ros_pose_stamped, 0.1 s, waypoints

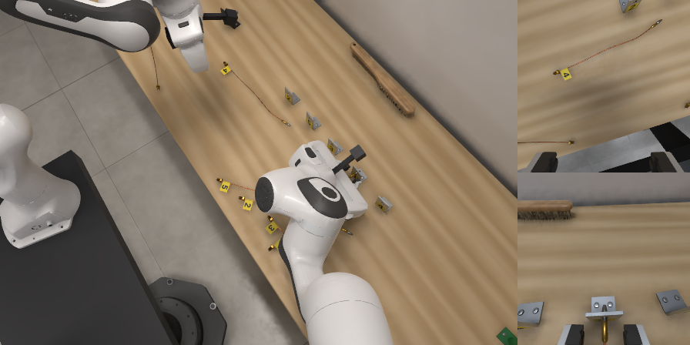R 735 -83 50, 79 -7 -60, -8 -100 0, 34. L 590 328 211, 7 -6 -100, -33 -94 3, 80. Camera 402 -320 954, 16 37 -91, 83 -55 -8
right_pose: {position: {x: 0.7345, y: -0.0827, z: 0.0497}, orientation: {x: 0.895, y: -0.037, z: 0.445, w: 0.020}}
right_gripper: {position: 0.0338}
left_pose: {position: {x: 0.5896, y: 0.3279, z: 0.2107}, orientation: {x: 0.985, y: -0.165, z: 0.037, w: 0.022}}
left_gripper: {position: 0.0800}

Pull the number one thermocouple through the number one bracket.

right_pose: {position: {x: 0.7201, y: -0.0819, z: 0.0527}, orientation: {x: 0.897, y: -0.039, z: 0.440, w: 0.021}}
left_pose: {position: {x: 0.5895, y: 0.3279, z: 0.2108}, orientation: {x: 0.985, y: -0.165, z: 0.037, w: 0.022}}
